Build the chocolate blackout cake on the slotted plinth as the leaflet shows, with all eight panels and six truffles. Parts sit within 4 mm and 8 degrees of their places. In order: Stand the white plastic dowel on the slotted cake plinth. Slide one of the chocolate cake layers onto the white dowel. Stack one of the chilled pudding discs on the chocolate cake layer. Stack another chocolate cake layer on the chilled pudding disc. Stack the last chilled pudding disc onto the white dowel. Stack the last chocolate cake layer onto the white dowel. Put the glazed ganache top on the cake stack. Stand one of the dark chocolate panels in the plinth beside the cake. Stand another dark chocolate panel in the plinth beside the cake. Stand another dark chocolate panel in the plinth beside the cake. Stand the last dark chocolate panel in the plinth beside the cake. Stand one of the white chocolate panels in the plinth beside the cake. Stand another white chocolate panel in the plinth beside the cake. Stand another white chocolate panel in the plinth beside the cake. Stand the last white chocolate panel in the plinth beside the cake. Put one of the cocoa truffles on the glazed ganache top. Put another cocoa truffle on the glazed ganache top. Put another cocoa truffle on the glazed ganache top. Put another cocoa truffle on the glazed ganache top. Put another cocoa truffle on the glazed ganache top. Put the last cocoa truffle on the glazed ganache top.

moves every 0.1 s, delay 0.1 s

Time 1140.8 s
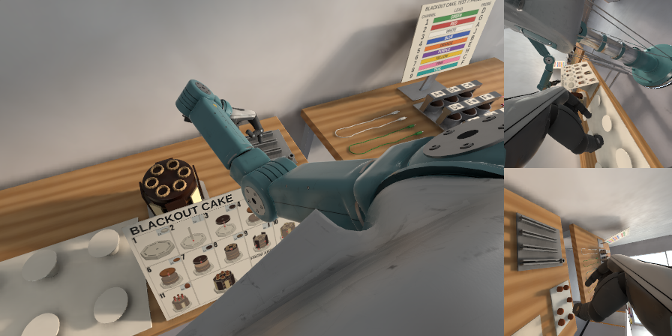C552 R491630374540588473561497579024t515520624i515574625m507543574e504593311 L363621190473587541419502442024t515480624i515426626m507457574e420578137 E455552

hold
hold
hold
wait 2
R503490500t500501500i500498500
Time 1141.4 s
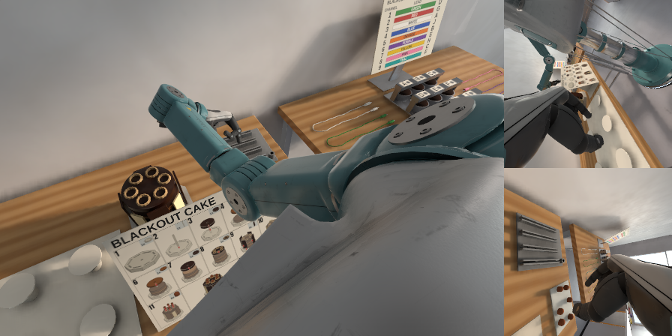C552 R485630373541588475558497582024t515520624i515574625m507543574e500593312 L365621184471587540421502438024t515480624i515426626m507457574e424578134 E452552

R505481501500499500500t501502500i501497500
R507482501501496501500t501508499i501492499m500500499
R509489500501491503500t500501500i500498500m499500501
R514494500502485505500t500506499i500493499m500500499
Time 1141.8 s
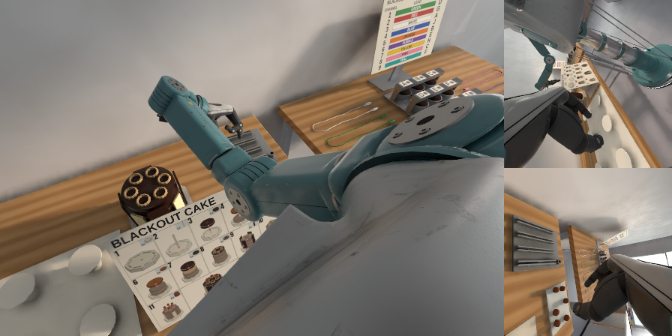C552 R488624374540589478552497585016t515524624i516568625m507543573e504596310 L365621184471587540421502438024t515480624i515426626m507457574e424578134 E452552

R518496501503479506500t500498501i500502501m500501501
R522498501503476508500i500502500
R525499502502474509500
R526499502501473509500t500499500
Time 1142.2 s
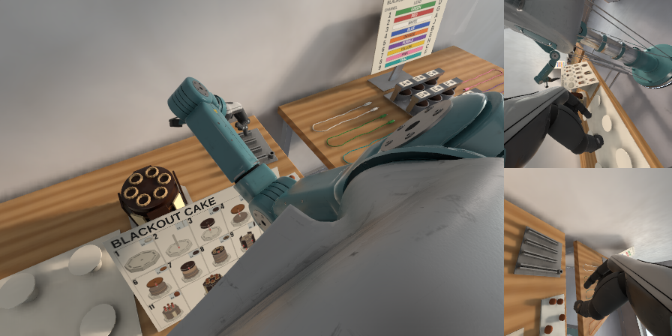C552 R495623375536593492526498597019t515523625i515570625m507544574e520605304 L365621184471587540421502438024t515480624i515426626m507457574e424578134 E452552

R527499503500474508500e554512492
R527500503500474509500e560506498
R526501503499473509500e557501496
R525501502497473509500e549498494
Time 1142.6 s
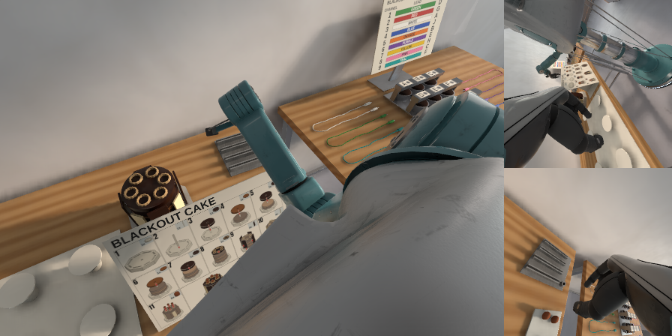C552 R505623376524597505487498599020t515523624i515570625m507544574e543609301 L365621184471587540421502438024t515480624i515426626m507457574e424578134 E452552

R524502503496474509500
R521505503496474509500
R519507503495474508500
R518508503494475507500
